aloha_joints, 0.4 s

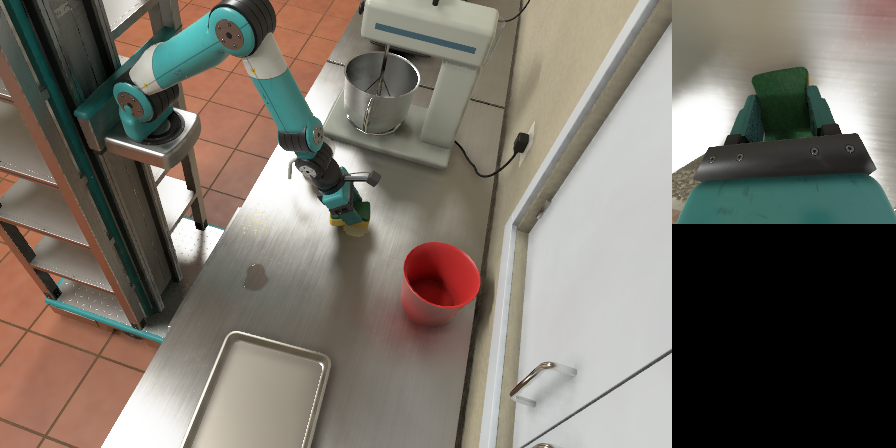R joints 5 41 118 -11 -10 161, 733 -95 46, 53 15 -83, 26 -97 0, 53. Torso joints 737. Camera 840 -850 942, -12 61 -78, 95 30 9
[0.093, 0.716, 2.054, -0.198, -0.180, 2.809, 0.56, 0.737]

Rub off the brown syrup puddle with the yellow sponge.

[0.264, 0.575, 2.225, -0.181, -0.211, 2.824, 0.54, 0.737]
